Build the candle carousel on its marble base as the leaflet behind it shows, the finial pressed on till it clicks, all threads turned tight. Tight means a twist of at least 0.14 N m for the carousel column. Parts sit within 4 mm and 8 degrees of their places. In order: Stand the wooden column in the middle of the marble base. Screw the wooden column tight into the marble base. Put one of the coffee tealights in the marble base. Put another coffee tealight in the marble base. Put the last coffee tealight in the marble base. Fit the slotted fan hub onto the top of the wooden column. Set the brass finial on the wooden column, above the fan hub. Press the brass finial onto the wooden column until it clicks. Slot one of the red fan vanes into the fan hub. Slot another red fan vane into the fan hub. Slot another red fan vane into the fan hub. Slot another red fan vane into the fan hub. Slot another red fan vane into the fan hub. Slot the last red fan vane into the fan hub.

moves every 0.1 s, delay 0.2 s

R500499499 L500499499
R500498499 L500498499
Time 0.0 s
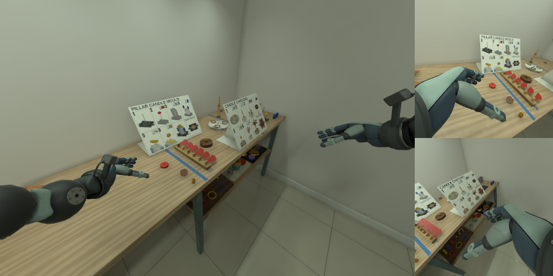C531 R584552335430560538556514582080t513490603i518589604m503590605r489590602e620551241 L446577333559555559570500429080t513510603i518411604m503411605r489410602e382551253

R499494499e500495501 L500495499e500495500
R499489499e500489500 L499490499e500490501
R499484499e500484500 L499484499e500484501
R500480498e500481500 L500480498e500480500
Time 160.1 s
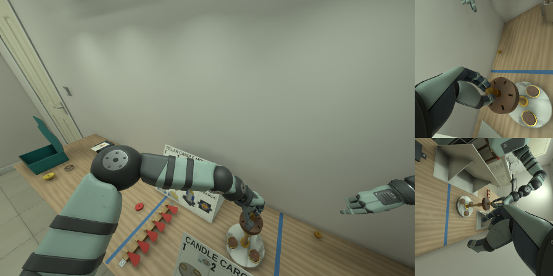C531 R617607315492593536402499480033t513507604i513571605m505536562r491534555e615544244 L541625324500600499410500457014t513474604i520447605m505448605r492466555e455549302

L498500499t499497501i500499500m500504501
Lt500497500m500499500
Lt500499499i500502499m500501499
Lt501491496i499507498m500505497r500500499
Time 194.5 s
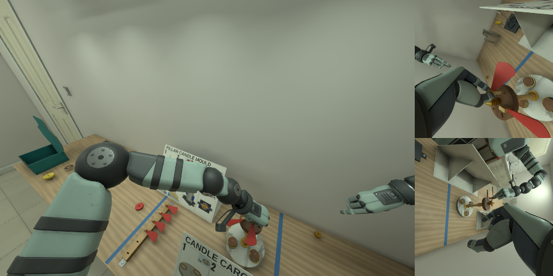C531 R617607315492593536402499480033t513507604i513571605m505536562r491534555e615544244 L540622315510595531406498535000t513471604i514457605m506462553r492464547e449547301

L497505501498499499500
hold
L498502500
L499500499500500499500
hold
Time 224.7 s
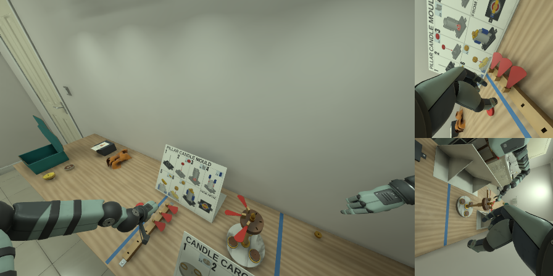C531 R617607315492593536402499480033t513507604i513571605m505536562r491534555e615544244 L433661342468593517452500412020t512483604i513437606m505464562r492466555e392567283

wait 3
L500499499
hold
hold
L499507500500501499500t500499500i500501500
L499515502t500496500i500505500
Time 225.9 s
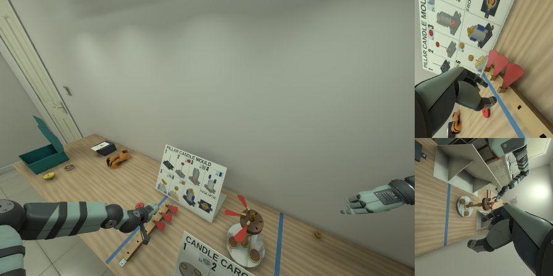C531 R617607315492593536402499480033t513507604i513571605m505536562r491534555e615544245 L432668344469594517452500412014t513480604i513442606m505464562r492466555e393570285

L500513501t500497500
L500509500t500497500i500504500
Lt500496500i500505500
Li500505500
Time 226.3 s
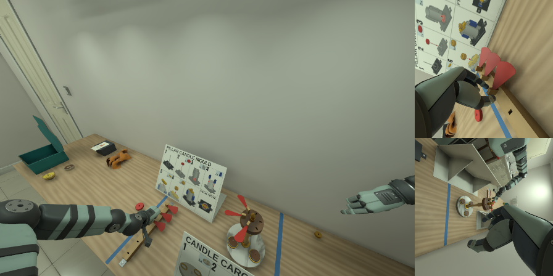C531 R617607315492593536402499480033t513507604i513571605m505536562r491534555e615544244 L432676345470594517452500412007t513476604i513447605m505464562r492466555e396575288

Lt500496500i501505500
Lt500496500i501505500
Lt500496500i501505500
Lt500496500i500501500
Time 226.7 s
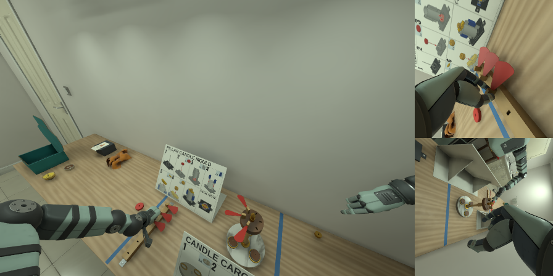C531 R617607315492593536402499480033t513507604i513571605m505536562r491534555e615544244 L432676345470594517452500412001t513472604i514452606m505464562r492466555e396575289

L499500499t500497499i500505498
Lt500493497i501509496m500500498r500500498
Lt501490496i502513495m501500497
Lr500500497
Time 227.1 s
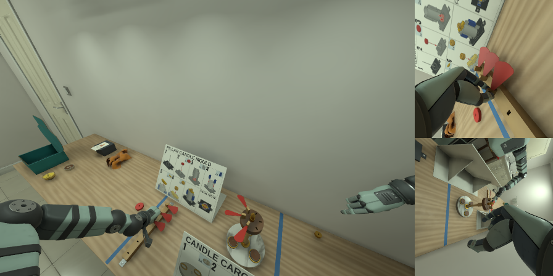C531 R617607315492593536402499480033t513507604i513571605m505536562r491534555e615544244 L432676345470594517452500412000t513471604i514454606m505464562r492466555e396575289

L499494499t501489497m500500497
L499485499m500500497r500500498e495493494
L505474499500502501500r500500498e496487494
L514466499499506503500m500500497r500500498e501482498
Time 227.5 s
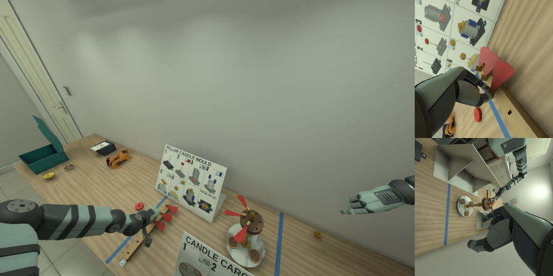C531 R617607315492593536402499480033t513507604i513571605m505536562r491534555e615544244 L432674345470594517452500412000t513470604i514454606m505464558r492466552e395574287

L526461499499510504500e510473504
L537457498499512505500m500500497r500500498e519469510
L543455495499512506500e525467512
L546456493499512506500
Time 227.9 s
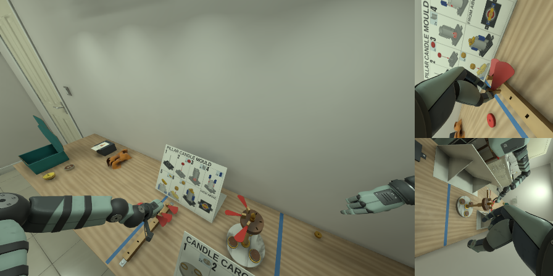C531 R617607315492593536402499480033t513507604i513571605m505536562r491534555e616544245 L442658345468593520441497419000t513470604i514454606m505464555r492466550e398564288

L547457490499512505500m500499498r500499498
L548458488499512503500
L549460486499512502500
L549462484499512502500
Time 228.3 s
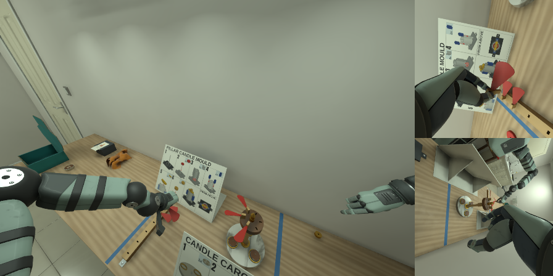C531 R617607315492593536402499480033t513507604i513571605m505536562r491534555e615544244 L462640342465590525429491430000t513470604i514454606m505463553r492465548e410550292

L550463483500511502500r499499499e534473500
L551464481500511501500e533477498
L551467480499511499500
L551469478499511499500
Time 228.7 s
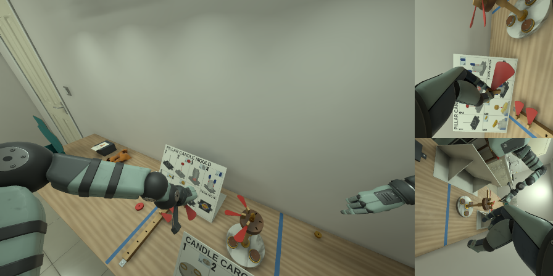C531 R617607315492593536402499480033t513507604i513571605m505536562r491534555e615544244 L480627337467590529420489441000t513470604i514454606m505463553r491465547e421540292

L551472477499510498500
L553475476499510497500
L555479475499510496500
L554484475498509496500e534496500
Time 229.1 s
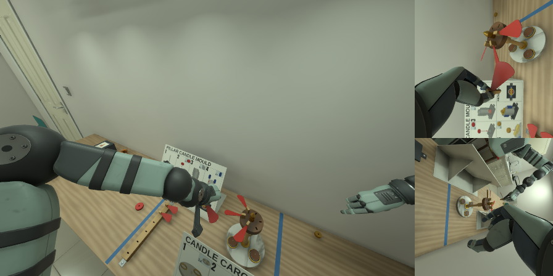C531 R617607315492593536402499480033t513507604i513571605m505536562r491534555e615544244 L506613327474591533411491456000t513470604i514454606m505463553r491464546e438530288

L556491476498508496500e537501503
L556501477498508495500
L551512481498507495500
L543521488498505496500
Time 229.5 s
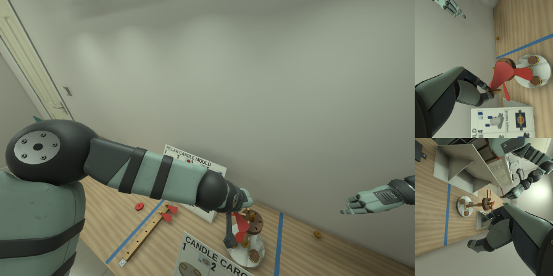C531 R617607315492593536402499480033t513507604i513571605m505536562r491534555e615544245 L529610318483593533406495467000t513470604i514454606m505463553r491464546e454529289

L530525495498503497500
L518523500
L509517501
L503510501
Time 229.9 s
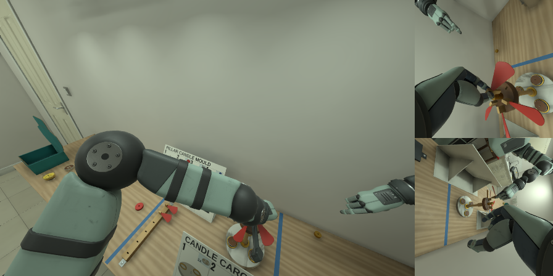C531 R617607315492593536402499480033t513507604i513571605m505536562r491534555e614544244 L544619315489594531404498472000t513470604i514454606m505463553r491464546e465536292

L500504500
hold
L499500499500500499500
hold
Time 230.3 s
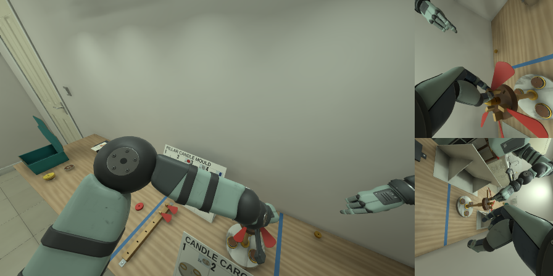C531 R617607315492593536402499480033t513507604i513571605m505536562r491534555e615544244 L545622315489594531404498473000t513470604i514454606m505463553r491464546e468538292

hold
L498502500500499499500
L497504501500499498500
hold
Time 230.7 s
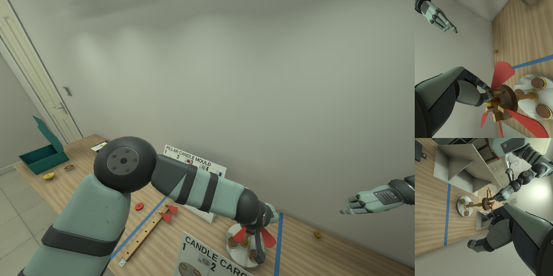C531 R617607315492593536402499480033t513507604i513571605m505536562r491534555e615544244 L545622315490594531404499472000t513470604i514454606m505463553r491464546e467538293

L498502500
L499501499500499500500
hold
hold
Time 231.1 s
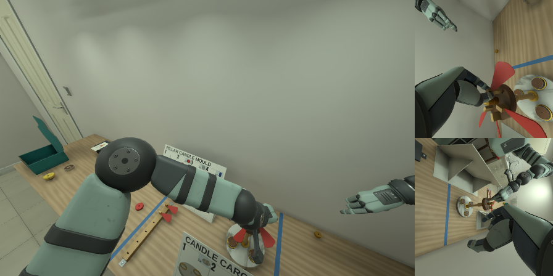C531 R617607315492593536402499480033t513507604i513571605m505536562r491534555e615544244 L545624316491595531404500471000t513470604i514454606m505463553r491464546e467539293

hold
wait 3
L497499499
hold
hold
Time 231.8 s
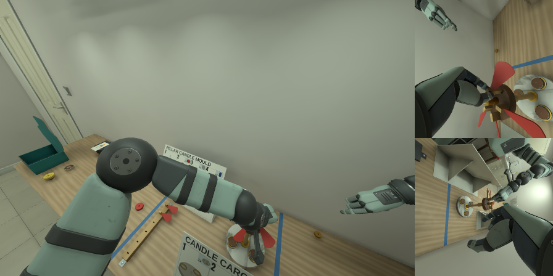C531 R617607315492593536402499480033t513507604i513571605m505536562r491534555e615544244 L545624316491595531404500471000t513470604i514454606m505463553r491464546e467539293

hold
L498501499
L498503499
L498504499
L499503499
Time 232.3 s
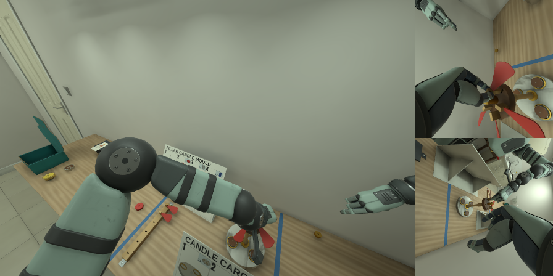C531 R617607315492593536402499480033t513507604i513571605m505536562r491534555e615544244 L544624316491595531404500471000t513470604i514454606m505463553r491464546e467539294

L499503499
L499502499
L499502499
hold
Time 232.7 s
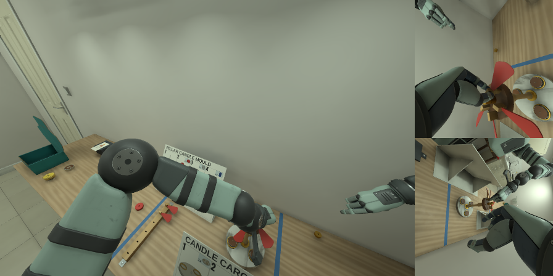C531 R617607315492593536402499480033t513507604i513571605m505536562r491534555e615544244 L544626316491595531404500471000t513470604i514454606m505463553r491464546e467540294

hold
hold
L499503498501500500500
L499507498502500500500
L499508498503500501500e507507502
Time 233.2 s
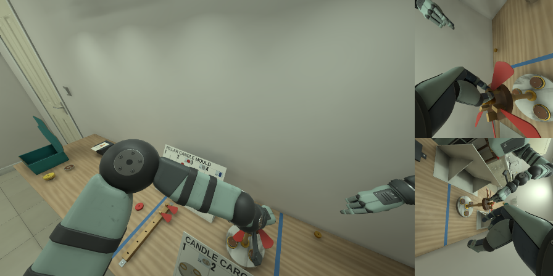C531 R617607315492593536402499480033t513507604i513571605m505536562r491534555e615544244 L544626316491595531404500471000t513470604i514454606m505463553r491464546e468540294

L499506499
L499503499502500501500
hold
L497501498501505500500
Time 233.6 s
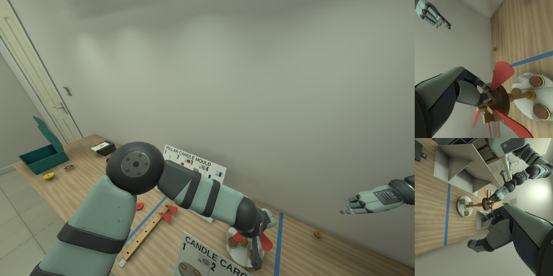C531 R617607315492593536402499480033t513507604i513571605m505536562r491534555e615544244 L544629316490594534404500471000t513470604i514454606m505463553r491464546e470542295

L495500498500511500500
L493500499500516500500
L492500499500518499500
L492500499500519499500
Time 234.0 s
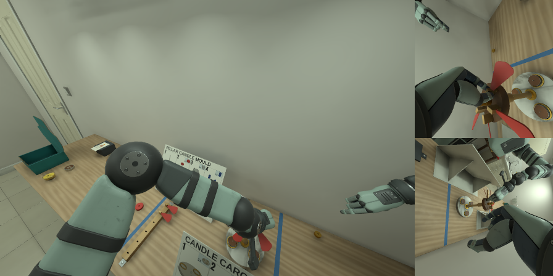C531 R617607315492593536402499480033t513507604i513571605m505536562r491534555e614544245 L544630316492593536402500478000t513470604i514454606m505463553r491464546e467542296

L492500499500519500500
L492499500500519500500
L492499500500518500500
L492500501500519500500
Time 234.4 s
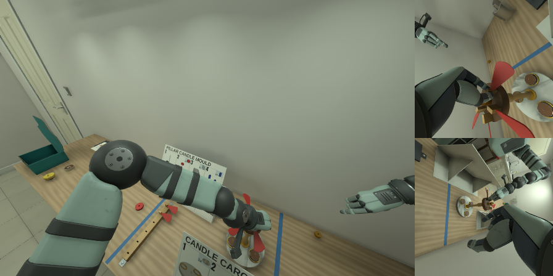C531 R617607315492593536402499480033t513507604i513571605m505536562r491534555e615544245 L542630315501593536400500504000t513470604i514454606m505463553r491464546e459543299

L493500501500519500500
L493499501500519500500
L493499502500518500500e491509505
L493500502500518500500e493509505
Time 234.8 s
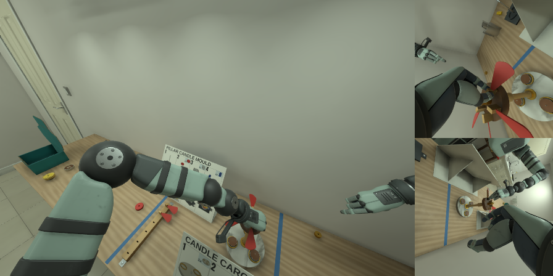C531 R617607315492593536402499480033t513507604i513571605m505536562r491534555e615544244 L539630316512593534406500534000t513470604i514454606m505463553r491464546e452546301

L493500503500518499500
L493499503500519500500
L494499503500519500500
L495500502500517500500
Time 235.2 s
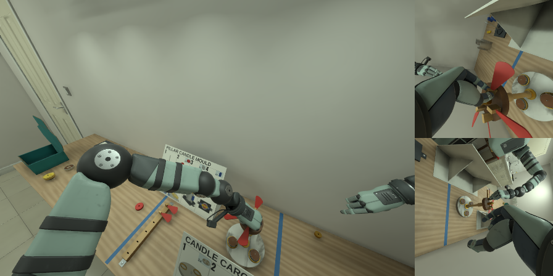C531 R617607315492593536402499480033t513507604i513571605m505536562r491534555e615544244 L537630317521593530418500558000t512470604i514454606m505463553r491464546e449548302

L495500503500514500500
L497499502500510500500
L497499501500507500500
hold
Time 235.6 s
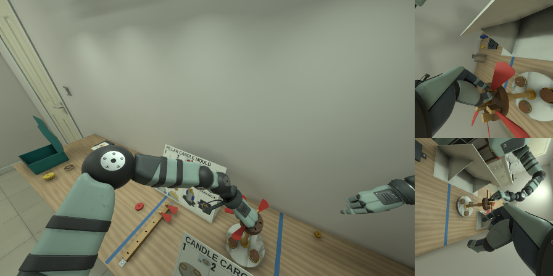C531 R617607315492593536402499480033t513507604i513571605m505536562r491534555e615544244 L536630318526593524432500574000t512470604i514454606m505463553r491464546e450549302

hold
L499500499501500500500
hold
hold
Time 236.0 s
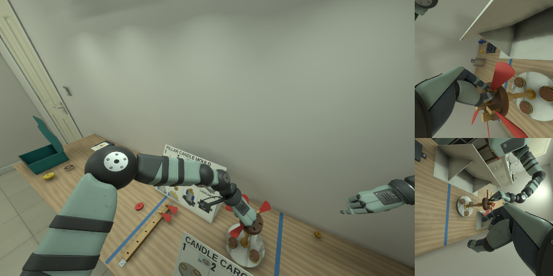C531 R617607315492593536402499480033t513507604i513571605m505536562r491534555e615544244 L535630319528593523437500578000t512470604i514454606m505463553r491464546e451550303

Lt501491497i501508497
L499500499t500497499i500503499
Lt500501500i500499500
hold
L499499499t500501500i500499500
Lt500501500
Lt500503500i499497500
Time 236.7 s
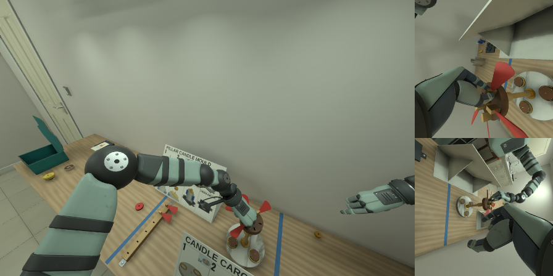C531 R617607315492593536402499480033t513507604i513571605m505536562r491534555e615544244 L535630319528593523437499578001t512472605i513453606m505463553r491464546e452549303

Lt500507500i499491499m500501502r500501503
Lt500508500i499490500m500500504r501502505
Lt501505500m500502505r501502507
Lm500500506
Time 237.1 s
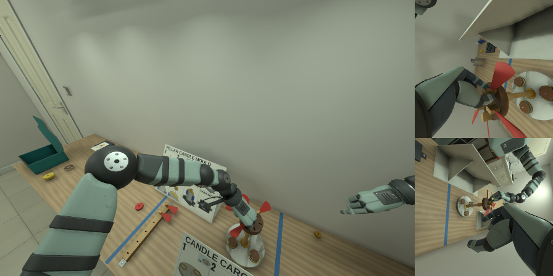C531 R617607315492593536402499480033t513507604i513571605m505536562r491534555e615544244 L535630319528593523437499578010t512477605i513446605m505463554r491465549e451549302

Li500499500m500500504r500500504
Lm500499504
Lm500500502
Lm500500502r500500501
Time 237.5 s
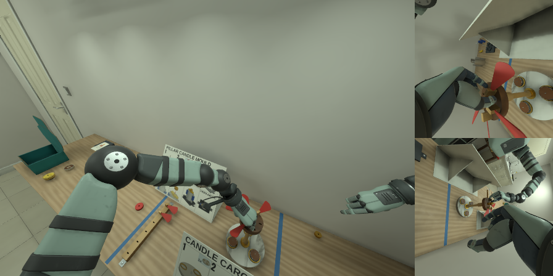C531 R617607315492593536402499480033t513507604i513571605m505536562r491534555e615544244 L535630319528593523437499578014t513479604i513442606m505464560r492466554e451549303

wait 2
L498490498t500502500i500498500
L494481497500498500500t500504500i500496500
L482476500500490500500
L467477503500481500500
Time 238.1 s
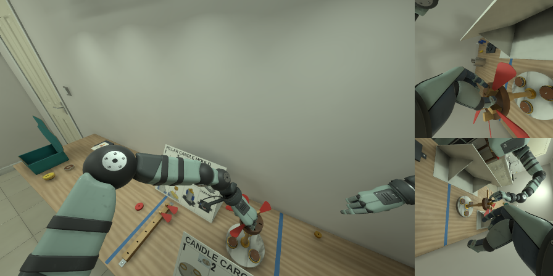C531 R617607315492593536402499480033t513507604i513571605m505536562r491534555e615544244 L535627318528593523437499578015t513480605i513441606m506464562r492466555e451549302

L452481508500474499500
L443486511500469499500e443489482
L439494514500467500500e445495480
L439501515500466500500e451499479
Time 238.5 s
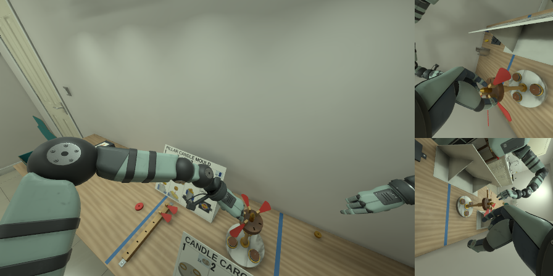C531 R617607315492593536402499480033t513507604i513571605m505536562r491534555e615544244 L517618322519593532414500551019t513483604i513438606m506464562r492466556e430540295

L441509516500466500500e458503481
L443515518500466500500e464508484
L445522519500467500500e471512489
L446527519500467500500e476515493
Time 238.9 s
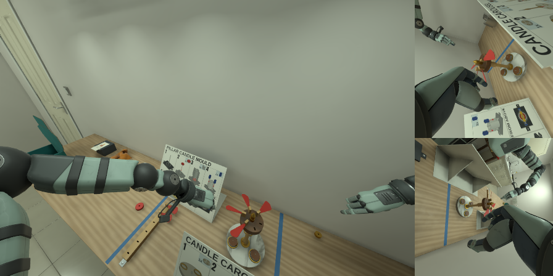C531 R617607315492593536402499480033t513507604i513571605m505536562r491534555e615544245 L495620328504593536401500510020t513483604i513438606m506464562r492466556e415540289

L448531519500468500500e482517497
L450534520500469500500e486519501
L452537521500471501500e491521505
L454537521500472501500e495522508
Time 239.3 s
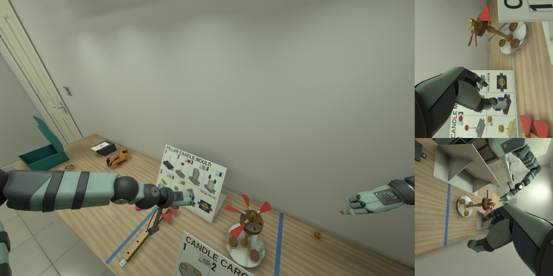C531 R617607315492593536402499480033t513507604i513571605m505536562r491534555e615544245 L473632336487593534407501464020t513483604i513438606m506464562r492466556e404546285

L455539522500472500500
L457538522501473500500
L460536520501477500500
L466530518500481500500
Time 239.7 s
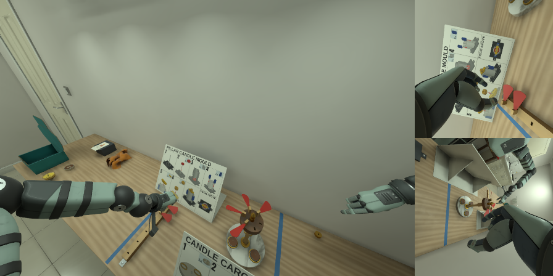C531 R617607315492593536402499480033t513507604i513571605m505536562r491534555e615544244 L451650346473593525432500427020t513483604i513438606m506464562r492466556e401557288

L473522514500485500500
L481514509500489500500
L488507505501494500500
L494503502
